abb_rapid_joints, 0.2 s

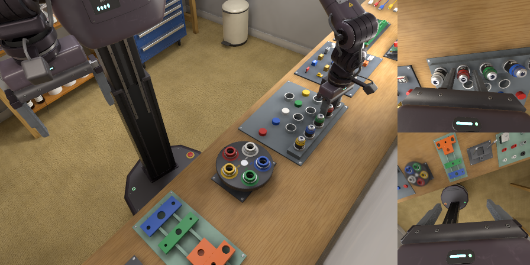R joints -28 136 49 123 -74 38 159, 394 -204 1258, 0 0 -100, 0 -100 0, 110. L joints 77 59 -112 68 -57 6 103, 479 467 900, 0 0 -100, 3 -100 0, 39. Torso joints 883. Base. Camera 813 -184 1581, -58 29 -76, 55 83 -10
T_ROB_R: MoveAbsJ [-28.3,135.9,49.4,123.5,-73.9,37.8,159.3], vmax, fine, tool0;
T_ROB_R: g_MoveTo 110.0;
T_ROB_L: MoveAbsJ [76.9,59.3,-111.6,68.0,-57.0,5.5,103.1], vmax, fine, tool0;
T_ROB_L: g_MoveTo 39.1;
Set_torso [883.5];
Set_base [0.0,0.0,0.0];

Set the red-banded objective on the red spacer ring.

T_ROB_L: MoveAbsJ [76.7,59.1,-111.5,67.8,-56.7,5.5,103.1], vmax, fine, tool0;
